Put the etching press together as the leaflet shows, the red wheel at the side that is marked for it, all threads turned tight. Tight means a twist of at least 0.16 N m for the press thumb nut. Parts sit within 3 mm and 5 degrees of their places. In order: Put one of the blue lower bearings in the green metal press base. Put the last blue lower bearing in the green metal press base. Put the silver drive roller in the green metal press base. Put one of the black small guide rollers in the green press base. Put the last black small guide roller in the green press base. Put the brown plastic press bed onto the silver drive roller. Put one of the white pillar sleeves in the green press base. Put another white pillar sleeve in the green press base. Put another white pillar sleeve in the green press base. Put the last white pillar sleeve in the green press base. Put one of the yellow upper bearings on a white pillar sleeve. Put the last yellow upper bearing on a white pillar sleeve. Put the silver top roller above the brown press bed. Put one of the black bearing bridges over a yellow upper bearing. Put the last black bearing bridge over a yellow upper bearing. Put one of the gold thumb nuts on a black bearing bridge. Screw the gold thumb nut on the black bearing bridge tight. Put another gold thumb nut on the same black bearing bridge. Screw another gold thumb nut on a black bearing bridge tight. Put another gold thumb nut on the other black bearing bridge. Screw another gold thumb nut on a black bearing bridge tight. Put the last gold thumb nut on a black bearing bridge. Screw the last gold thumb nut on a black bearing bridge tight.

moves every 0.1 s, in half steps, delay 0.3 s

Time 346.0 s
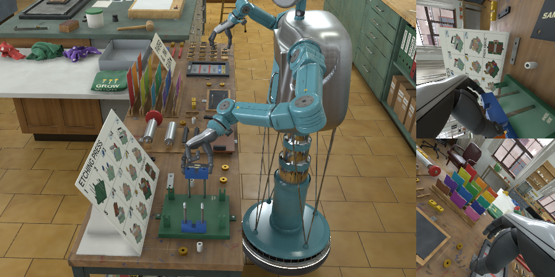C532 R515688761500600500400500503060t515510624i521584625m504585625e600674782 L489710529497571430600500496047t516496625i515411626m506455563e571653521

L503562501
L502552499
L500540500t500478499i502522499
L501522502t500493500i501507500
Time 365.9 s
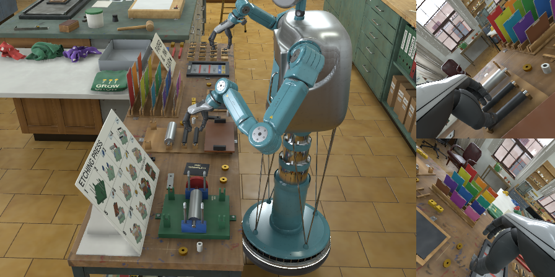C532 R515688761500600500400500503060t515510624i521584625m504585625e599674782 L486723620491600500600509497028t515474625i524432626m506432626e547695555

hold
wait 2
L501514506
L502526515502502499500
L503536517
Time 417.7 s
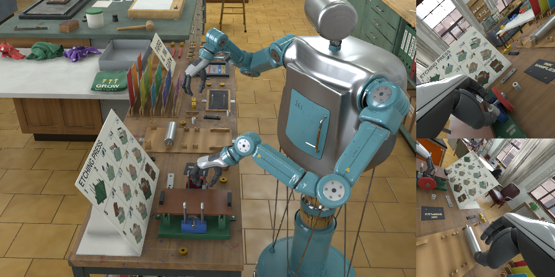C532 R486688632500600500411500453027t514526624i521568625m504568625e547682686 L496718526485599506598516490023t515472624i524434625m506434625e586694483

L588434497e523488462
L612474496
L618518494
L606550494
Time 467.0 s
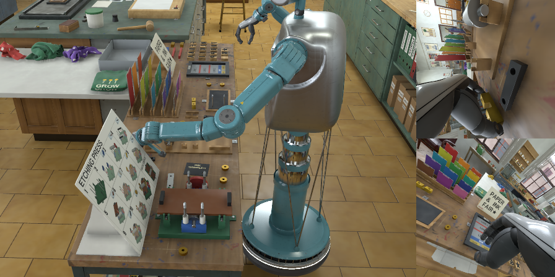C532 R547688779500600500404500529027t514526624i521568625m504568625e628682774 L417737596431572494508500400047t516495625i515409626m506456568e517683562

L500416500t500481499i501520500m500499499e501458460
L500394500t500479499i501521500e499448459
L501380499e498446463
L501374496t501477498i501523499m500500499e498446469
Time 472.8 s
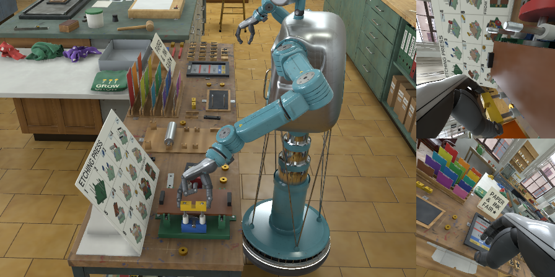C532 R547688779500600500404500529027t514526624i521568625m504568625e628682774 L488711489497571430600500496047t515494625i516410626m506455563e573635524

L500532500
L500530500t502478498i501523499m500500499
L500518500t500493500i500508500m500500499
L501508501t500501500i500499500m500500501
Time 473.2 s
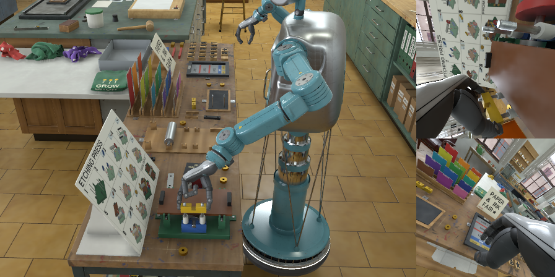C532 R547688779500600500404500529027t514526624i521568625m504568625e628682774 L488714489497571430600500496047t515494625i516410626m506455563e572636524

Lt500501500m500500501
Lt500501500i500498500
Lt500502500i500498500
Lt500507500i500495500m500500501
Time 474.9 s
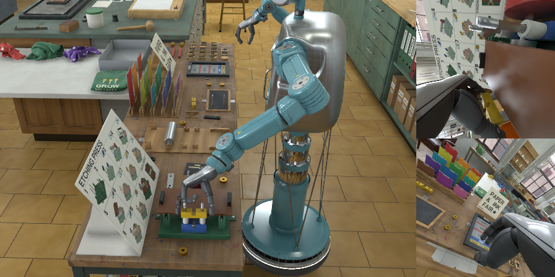C532 R547688779500600500404500529027t514526624i521568625m504568625e628682774 L488718489497571430600500496060t515504624i516402625m506457574e571638524

L490414554508512500500e531456509
L484432585513518499500
L479464606514522497500
L478494616516524496500
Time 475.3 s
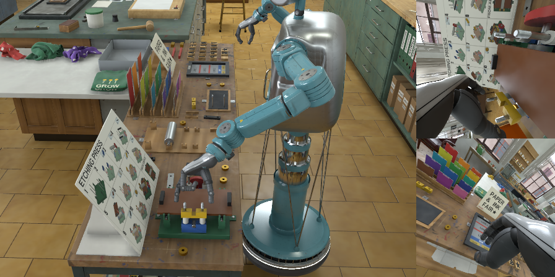C532 R547688779500600500404500529027t514526624i521568625m504568625e628682774 L487705492496572431600500494061t515505624i516402625m506457574e575631525

L478512621518526496500
L479520620518526496500
L478520618517526495500
L476520620519526493500
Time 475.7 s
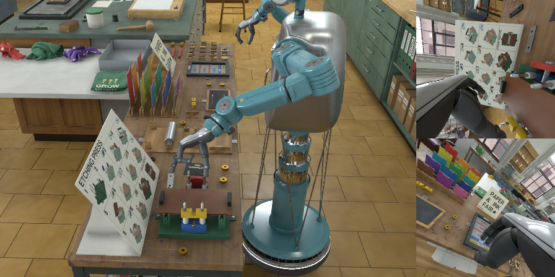C532 R547688779500600500404500529027t514526624i521568625m504568625e628682774 L483696513487579440598500479062t515505624i516401625m506457574e577625526

L476520620517526492500e455526493
L479520620517526492500
L482520620516526490500
L483520621516526490500
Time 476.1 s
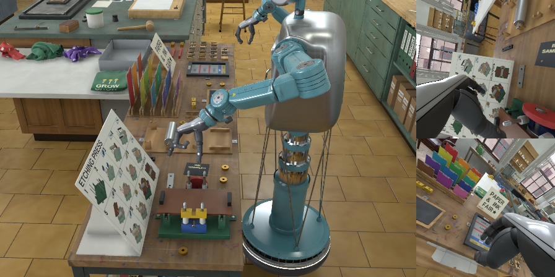C532 R547688779500600500404500529027t514526624i521568625m504568625e628682774 L478700539480586454592500460062t515505624i516401625m506457574e570627525

L488520623514524492500
L490520623514524492500
L495520622514524489500
L496520620513526488500
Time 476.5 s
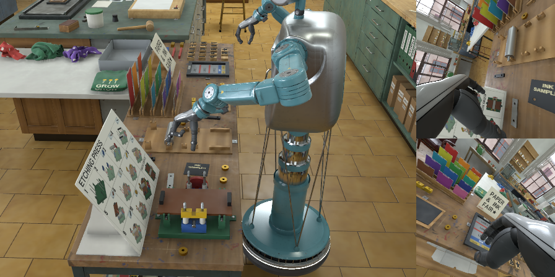C532 R547688779500600500404500529027t514526624i521568625m504568625e628682774 L474705566479592468583500444062t515505624i516401625m506457574e557634525

L499520620513526488500
L502520623513524488500
L503518625512524486500
L505518623510524487500e422546558
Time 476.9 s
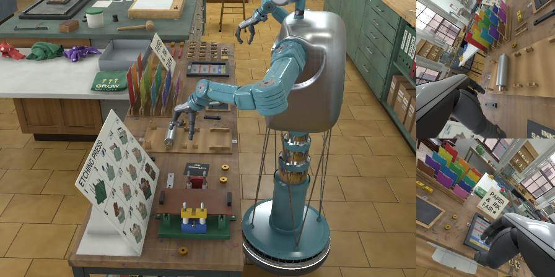C532 R547688779500600500404500529027t514526624i521568625m504568625e628682774 L473709592481596481571500430062t515505624i516401625m506457574e541643529

L505520623510524487500e424540565
L503520622509524486500
L503520622507524485500
L502518623509524486500
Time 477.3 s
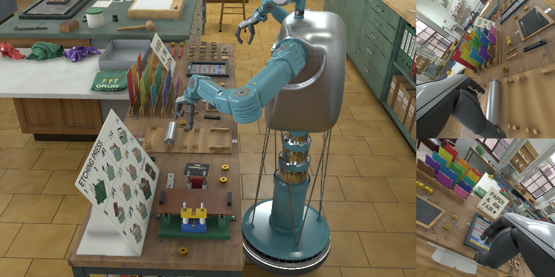C532 R547687779500600500404500529027t514526624i521568625m504568625e628682774 L474714622489599493555500417062t515505624i516401625m506457574e521657543

L503518625509524486500
L503520625507524485500
L503520625506524483500
L503520625506524483500
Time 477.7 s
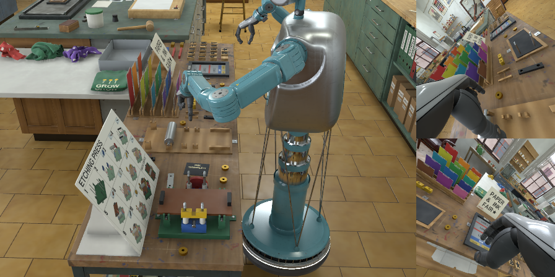C532 R547688779500600500404500529027t514526624i521568625m504568625e628682774 L475718646499600499542499409062t515505624i516401625m506457574e510663557

L503520625505524485500e475516630
L502520623505524485500e486512636
L500518616503522486500
L501518605503520489500
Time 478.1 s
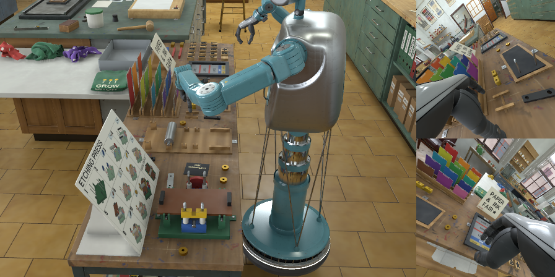C532 R547687779500600500404500529027t514526624i521568625m504568625e628682774 L476723676513599502522499402062t515505624i516401625m506457574e499670588

L501512579503514492500
L502510554500510494500
L499504525
L500502508500500500500
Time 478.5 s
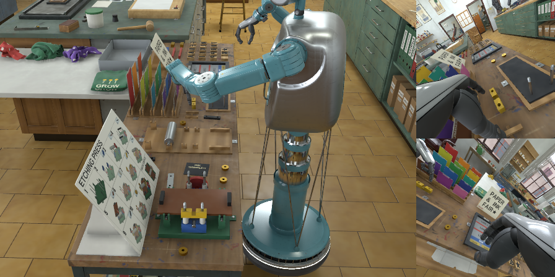C532 R547688779500600500404500529027t514526624i521568625m504568625e628682774 L477726697523597501507500400062t515505624i516401625m506457574e500672611

hold
hold
hold
hold
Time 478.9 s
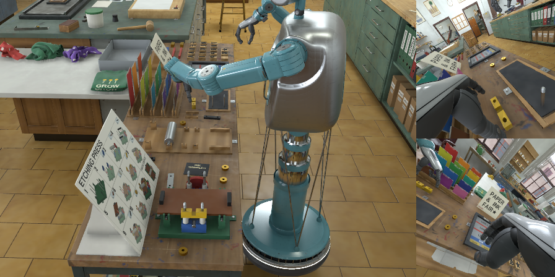C532 R547688779500600500404500529027t514526624i521568625m504568625e628682774 L477727704526597500503500400062t515505624i516401625m506457574e502671622

hold
L506510500
L514520500
L517530500500502500500
L517534500t500497500i500505500
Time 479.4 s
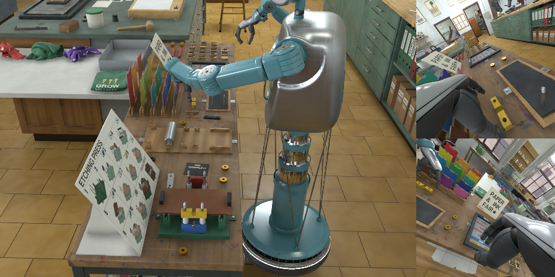C532 R547688779500600500404500529027t514526624i521568625m504568625e628682774 L477727704526597501503500400062t515505624i516401625m506457574e502671622

L511534500t500491500i500510500
L506528500t500489500i500506500
L503516500t500495500i500501500
Lt499500500i500503500
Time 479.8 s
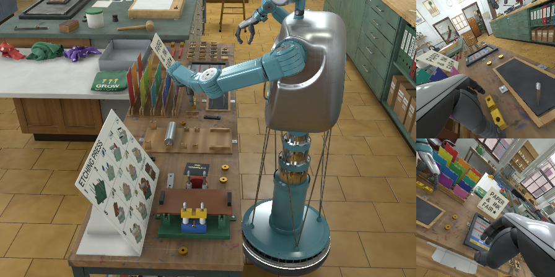C532 R547688779500600500404500529027t514526624i521568625m504568625e628682774 L480733704526597500502500400060t515505624i516403625m506457574e504674621

Lt500490501i500515501m500500498
Lt501477499i501526499m500500497
Lt502468497i502531497m500500497
Li502529497m500500497
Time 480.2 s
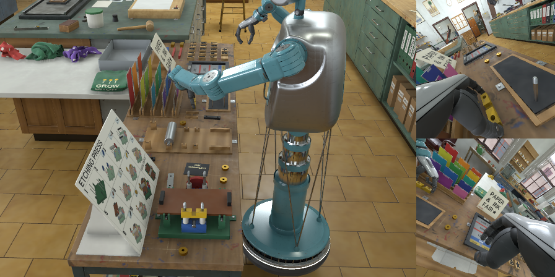C532 R547688779500600500404500529027t514526624i521568625m504568625e628682774 L481737705526597501502500400050t515497624i516408625m506457574e505676622

Li502530497m500500497
Li502530496m500500497
Lm500500497
hold
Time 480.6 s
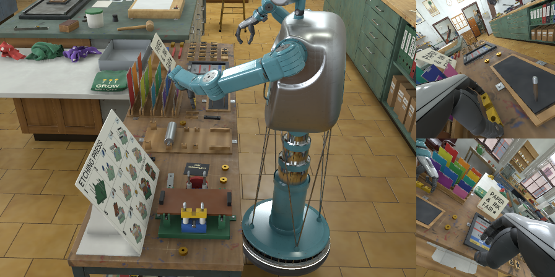C532 R547688779500600500404500529027t514526624i521568625m504568625e628682774 L481736704526597500502500400047t515496625i515412625m506457571e505676622

L500498500t501469497m500500497
L500480500
L499458496m500500497
L499432479500494500500e473472449
L499418456500488500500e466466416
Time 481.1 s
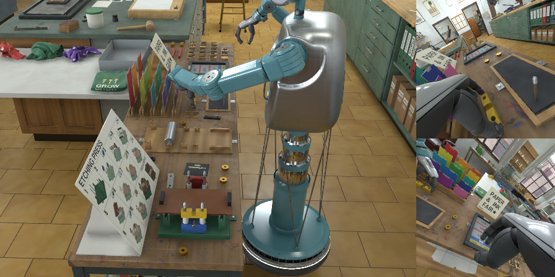C532 R547688779500600500404500529027t514526624i521568625m504568625e628682774 L481736704526597500502500400047t515496625i515412625m506457566e505676622

L503430419500480500500m500499499e473474382
L505452390501474499500e487484357
L505466373501470499500
L508472370500470497500
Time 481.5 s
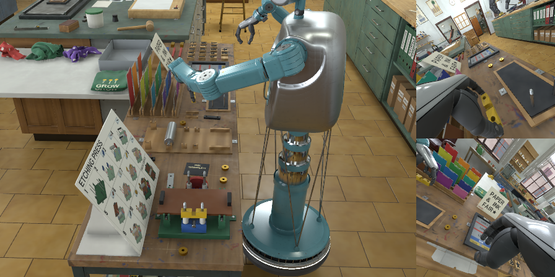C532 R547688779500600500404500529027t514526624i521568625m504568625e628682774 L481724700525597501507500400047t515496625i515412625m506457564e500671611

L507472371500470497500
L507474371499470499500
L505476370499470499500
L505476370500470500500
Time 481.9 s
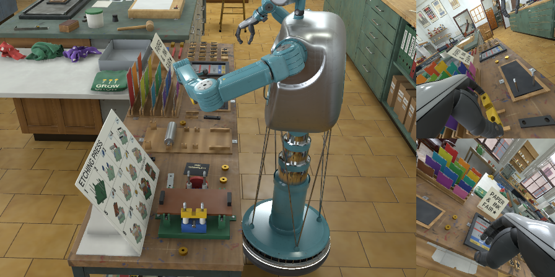C532 R547688779500600500404500529027t514526624i521568625m504568625e628682774 L482715675524597507528500404048t515496625i515412625m506456563e500668580

L505476370500468500500
L505474370499468499500
L505474370499470499500
L505476370499470499500
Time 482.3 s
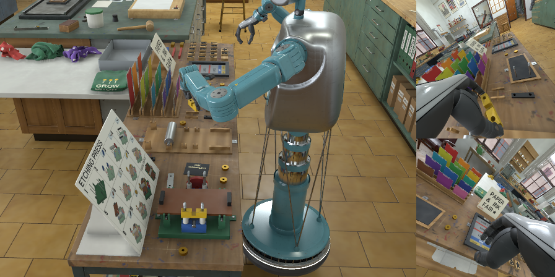C532 R547688779500600500404500529027t514526624i521568625m504568625e628682774 L483710647522597513549501413048t515496625i515412625m506456563e512662553

L505476370500470500500
L505474370500470500500
L507474371499468499500
L507474371499468499500e599444477
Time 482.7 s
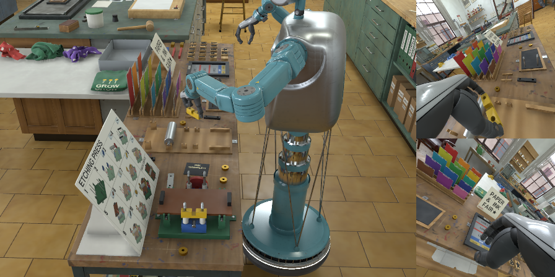C532 R547688779500600500404500529027t514526624i521568625m504568625e628682774 L485705620519597517568500426048t515496625i515412625m506456563e532650534

L505476370500468500500
L505474370500470500500
L505476370499470499500
L505476373499468499500
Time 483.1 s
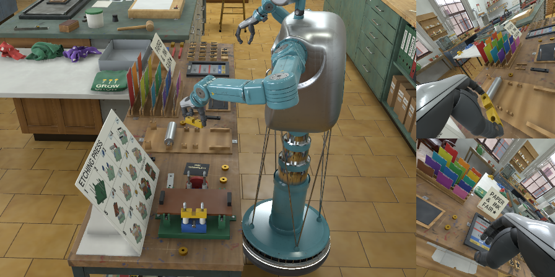C532 R547688779500600500404500529027t514526624i521568625m504568625e628682774 L486699592514597521583500444048t515496625i515412625m506456563e554635526

L507474371500468500500
L507474371500470500500
L505476370499470499500
L505484376499470499500
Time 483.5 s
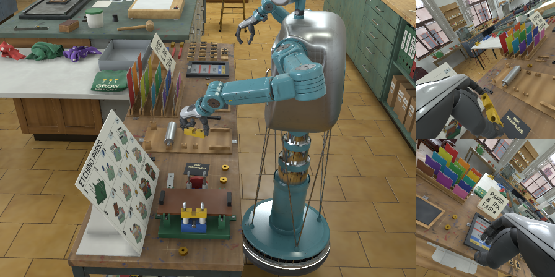C532 R547688779500600500404500529027t514526624i521568625m504568625e628682774 L487694565509597524594500465048t515496625i515412625m506456563e571628525

L505516395500474500500
L504548421500480500500t500469497m500499500
L501560455497488500500
L500552483
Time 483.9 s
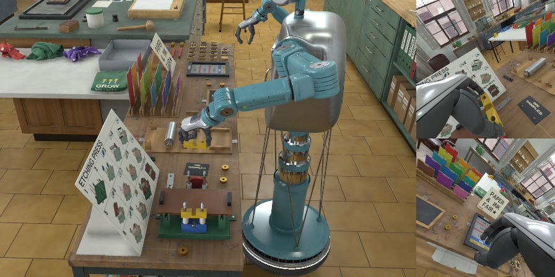C532 R547688779500600500404500529027t514526624i521568625m504568625e628682774 L488689538504597526599500486048t515496625i515412625m506456563e579628526

L501528499
L501508501500500500500
hold
hold
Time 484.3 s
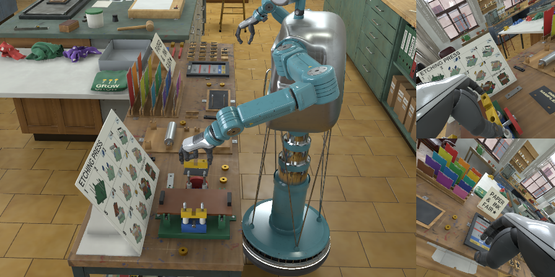C532 R547688779500600500404500529027t514526624i521568625m504568625e628682774 L488700526501597526600500496048t514496625i515412625m506455563e578631525

L499500501
hold
hold
Lt503469497
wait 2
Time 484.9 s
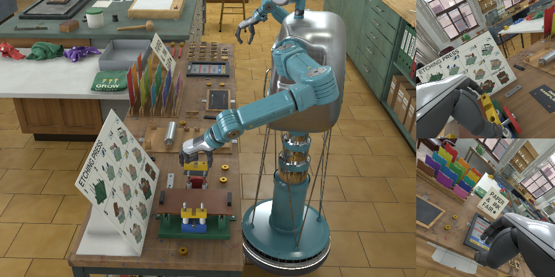C532 R547688779500600500404500529027t514526624i521568625m504568625e628682774 L488701527501597526600500496048t513496625i515412625m506455563e578632525

L501508501500498500500
L503516503
L503518503500498500500
L500514500
L500512500
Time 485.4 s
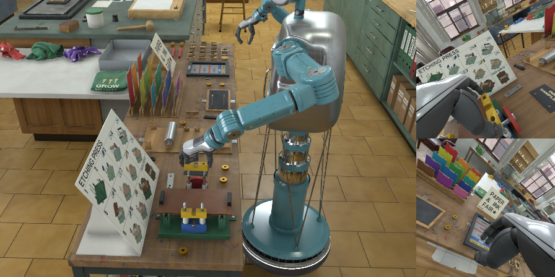C532 R547688779500600500404500529027t514526624i521568625m504568625e628682774 L489702527501597526600500497048t514496625i515412625m506455563e578632525

L500510500
L500506500
hold
hold
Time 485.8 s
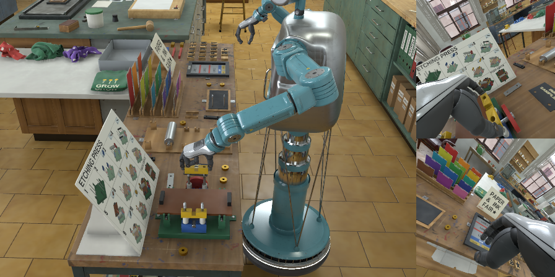C532 R547688779500600500404500529027t514526624i521568625m504568625e628682774 L489705527501597526600500498048t514496625i515412625m506455563e578632525

L500508500
L500518500
L499522499
L500518500
L500510500
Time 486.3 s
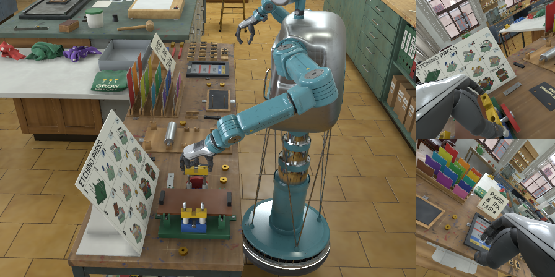C532 R547688779500600500404500529027t514526624i521568625m504568625e628682774 L489706527501597526600500498048t514496625i515412625m506455563e577633525

hold
hold
hold
L500512500
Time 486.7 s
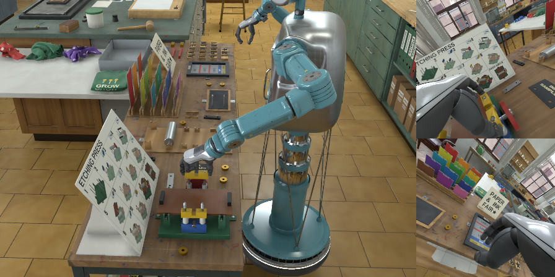C532 R547688779500600500404500529027t514526624i521568625m504568625e628682774 L489710527501597526600500498048t514496625i515412625m506455563e576634524

L500524500
L500530500
L500530500t502477499i502523499
L500520500t501492500i501508500
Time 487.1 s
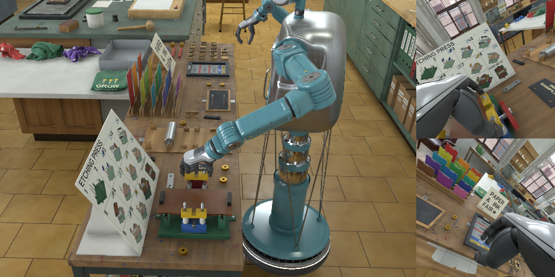C532 R547688779500600500404500529027t514526624i521568625m504568625e628682774 L489712527501597526600500498048t514496625i515412625m506455563e576635524

L500508500t500501500i500499500
L500502500t500501500
Lt500501500i500498500
Lt500502500i500498500
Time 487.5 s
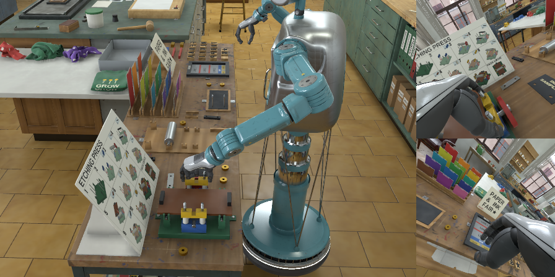C532 R547688779500600500404500529027t514526624i521568625m504568625e628682774 L488717527500597526600500498049t515497624i515411625m506455563e574637524

Lt500505500i500493500m500501502
Lt500506500m500501505
Lt500503500m500500506
Lm500500506
Lm500500505
Lm500501505
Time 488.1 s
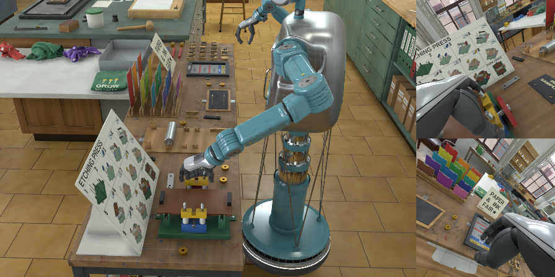C532 R547688779500600500404500529027t514526624i521568625m504568625e628682774 L488717527501597526600500498059t515503624i515403625m506456565e574637524

hold
hold
L500482500
L500462503
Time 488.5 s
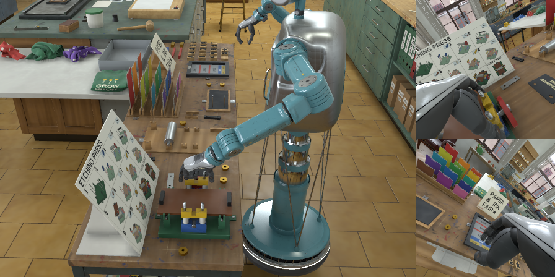C532 R547688779500600500404500529027t514526624i521568625m504568625e628682774 L488717527501597526600500498060t515504624i515402625m506456572e574637524

L497442514
L491434534499502501500
L482452568496504501500
L474480597494506500500
